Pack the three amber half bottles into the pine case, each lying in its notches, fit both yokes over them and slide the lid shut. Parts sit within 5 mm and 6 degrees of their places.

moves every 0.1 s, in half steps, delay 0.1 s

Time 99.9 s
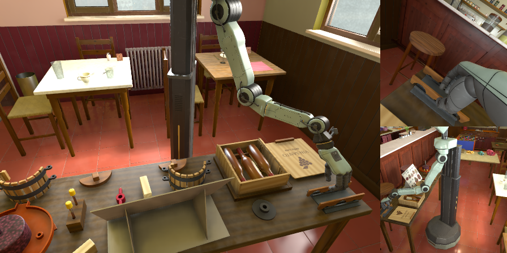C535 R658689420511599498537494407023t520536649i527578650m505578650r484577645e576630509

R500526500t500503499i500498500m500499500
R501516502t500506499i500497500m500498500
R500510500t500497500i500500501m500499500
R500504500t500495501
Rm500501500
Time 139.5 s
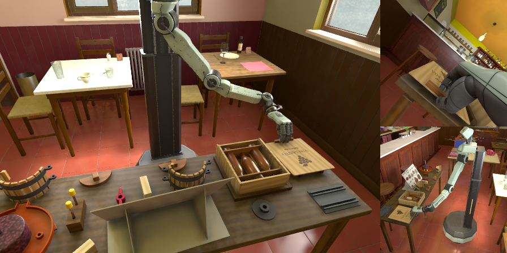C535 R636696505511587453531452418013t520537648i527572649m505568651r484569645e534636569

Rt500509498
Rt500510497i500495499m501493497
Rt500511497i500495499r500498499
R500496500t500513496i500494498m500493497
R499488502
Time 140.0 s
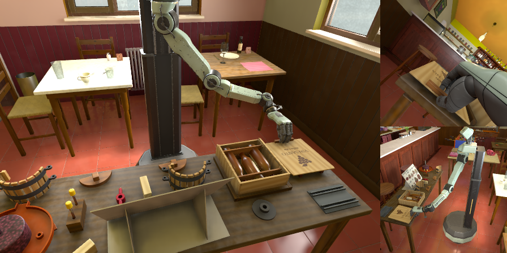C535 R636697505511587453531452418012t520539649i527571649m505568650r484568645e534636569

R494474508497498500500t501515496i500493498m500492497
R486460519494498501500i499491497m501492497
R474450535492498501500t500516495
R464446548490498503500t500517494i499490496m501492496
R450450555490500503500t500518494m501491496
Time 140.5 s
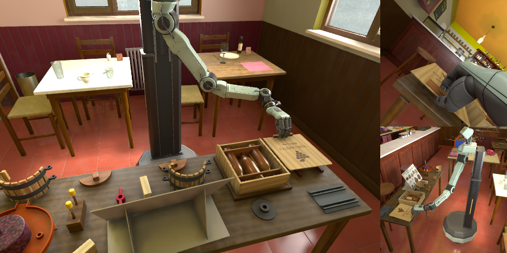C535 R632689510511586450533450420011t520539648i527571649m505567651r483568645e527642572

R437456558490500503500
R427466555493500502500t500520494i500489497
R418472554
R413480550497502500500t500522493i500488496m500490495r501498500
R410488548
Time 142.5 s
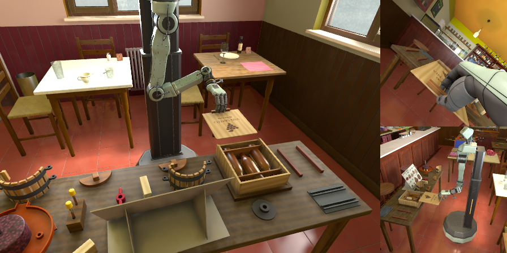C535 R549676549511590458535457417009t520540648i527570649m505566650r484566645e448660574

R501502498
hold
hold
R501500498499498502500
R502504494499496504500
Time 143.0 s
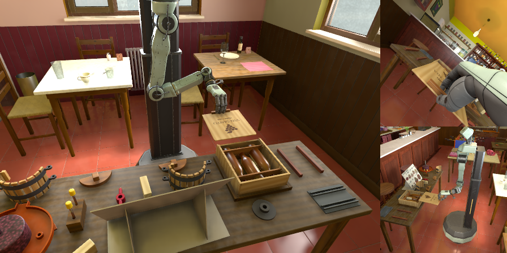C535 R549677548511590458535457417009t521540648i526570649m505566650r484565645e448660574

R503508490501494506500
R504512488502492507500
R502514491501494506500
R499514494500496503500
R500510497t500535484i500479491r500496498
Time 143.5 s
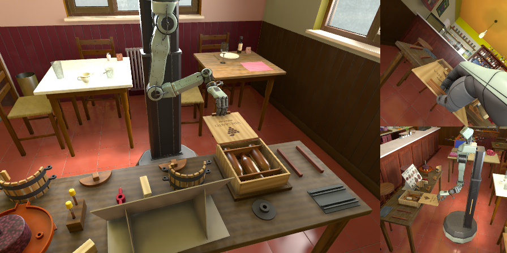C535 R549680546508591460541460418009t521540648i526570649m505566650r484565645e446660575

R500506500500500500500
hold
R500500500
hold
hold
R500500497
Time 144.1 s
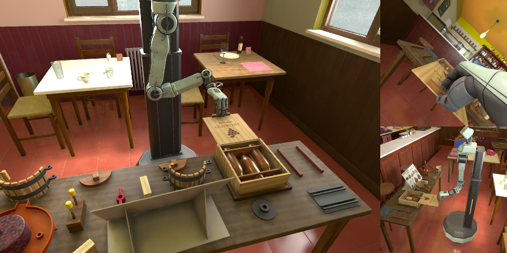C535 R549681546508592461542461418009t521540648i527570649m505566650r484565645e446659575

R501500496
R502500491
R503498490500502500500
R503498490
R503500490
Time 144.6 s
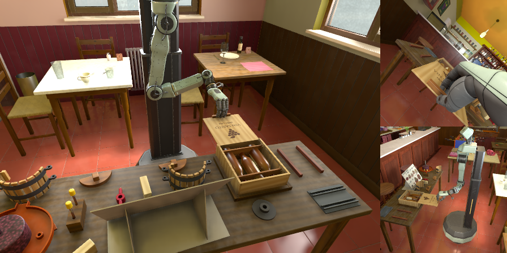C535 R550681544508592461541461418009t521540648i527570649m505566650r484565645e446659576

R503500490
R502500491
R503500492
R503500492
R502498494
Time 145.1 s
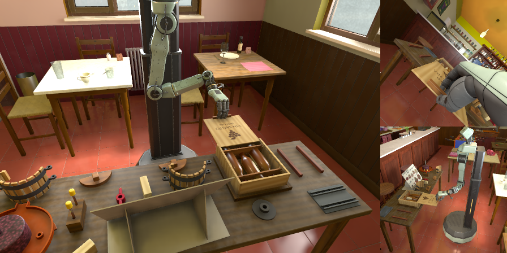C535 R551681541508592461541461418009t521540648i527570649m505566650r484565645e446660577

hold
hold
R500500500t499535485m501487494
hold
R500500497
R502500491
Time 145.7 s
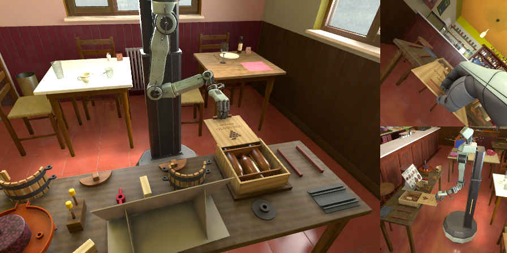C535 R551681540508592461541461418009t521540648i527570649m506566650r484565645e446660577

R505500484
R509498472
R511498458
R514500448
R515500439
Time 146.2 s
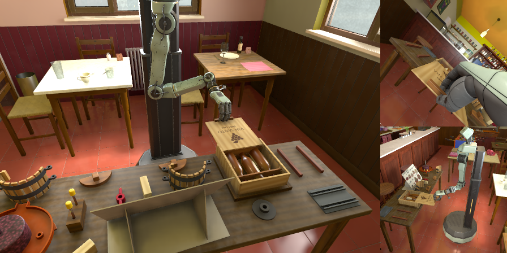C535 R553681532507592461541462417009t521540648i527570649m506566650r484565645e448660579

R518498431
R521498428
R519500427
R520500425
R520500425
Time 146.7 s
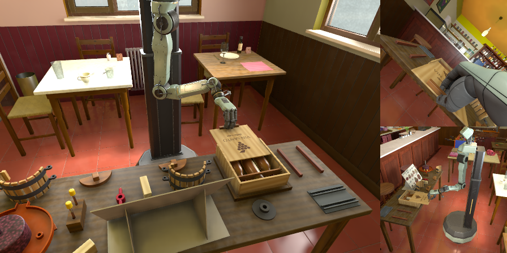C535 R558682513507592461541462417009t521540648i527569649m506566650r484565645e456661582

R519500427
R520498425
R518500429
R517500436
R514500448
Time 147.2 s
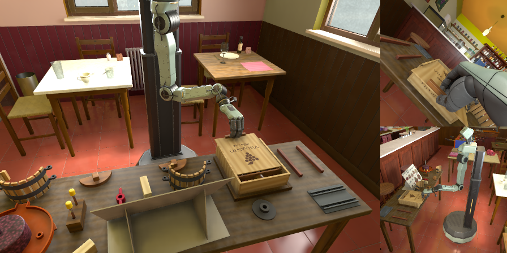C535 R563681492507592461541462417009t521540648i527569649m506566650r484565645e468662579

R510500460
R507500473t498535485m500488495
R506500482
R502500487
R502500491
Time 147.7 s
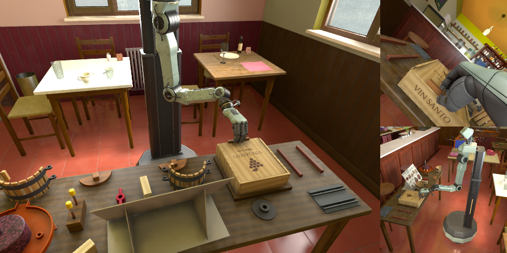C535 R566681484508592461541461417009t520540648i527570649m506566650r484565645e475661575

R501500496
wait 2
Rt498527490i500484493m500491496r500497499
Rt499509497i500494498m500497499r500499500
Rt500499500i500501500m500501500r500501500
hold
Ri500501500m500501500r500501500
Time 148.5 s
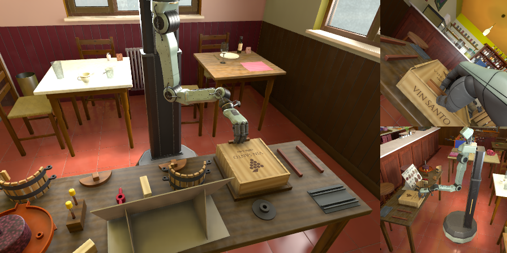C535 R566681483508592461541461418011t520538649i527570649m505567651r484565645e475661574

Rt499500500i500501500m500501500r500501500
Rt499498500i500503500m500503500r500503500
Rt499495499i500507500m500508499r500509500
Rt499492499i500509500m500512499r500510500
Rt499495500m500509499r500511500
Rt500499501i500502501
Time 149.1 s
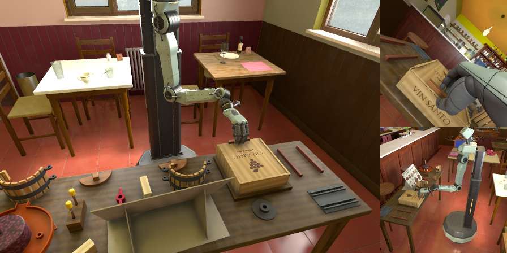C535 R566681483508592460541461418028t519531648i527580649m505577650r484575645e475661574

hold
Rt500502500
R500498500
R500494500
R500492500
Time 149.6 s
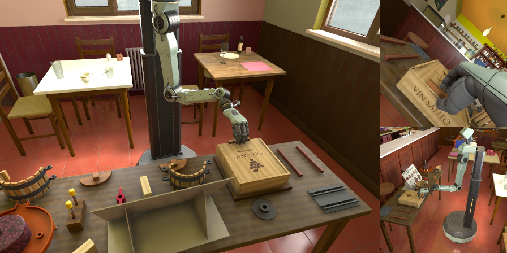C535 R566681483508592460541461418029t519532649i527580650m505580650r484581645e475661574

R499488502
R500478503
R498466506t500498500i501501499m500502500r500502500
R497452515t500495500i501505499m500505500r500505500
R494440525502500501500t500495500m500506500r500505500
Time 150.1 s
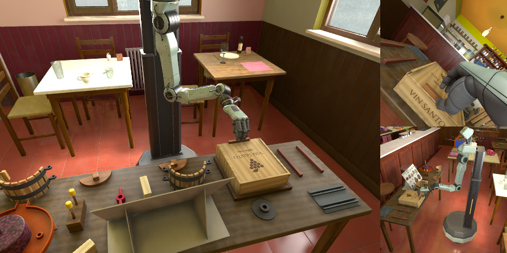C535 R566675484508592460541461418030t519531649i527580650m505581650r484582645e476661574

R492436531t500496500i500504500m500504500r500504500
R492440534
R493456527
R495472516
R498488506
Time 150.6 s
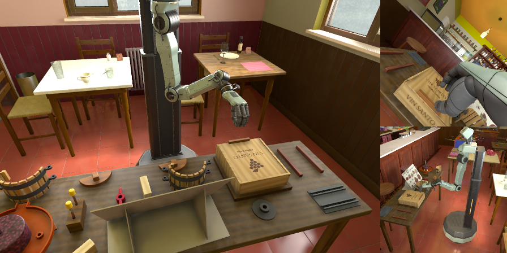C535 R564660492508592461541461418040t519527649i527585650m505586650r484586645e477661574

hold
hold
R500500500
hold
hold
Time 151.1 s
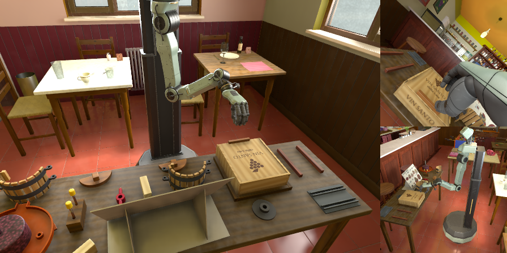C535 R564659492507592461542462417040t519527649i527585650m505586650r484586645e478661574

hold
hold
hold
hold
hold
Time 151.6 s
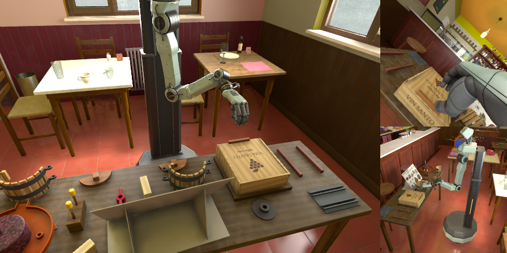C535 R564659492507592461542462417040t519527649i527585650m505586650r484586645e478661574

done
